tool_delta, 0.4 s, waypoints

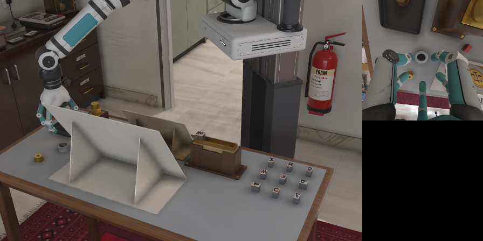R -460 775 1405, 1 100 1, 36 0 -93, 67, tips 0 -42 147, 40 -13 147, 24 33 147, -24 34 147, -40 -13 146. Base. Camera 880, -2 48 88, 100 3 0

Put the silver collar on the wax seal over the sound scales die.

R496502539500499449501t500500500i500500500m500500500r500500500l499501500 B500500500
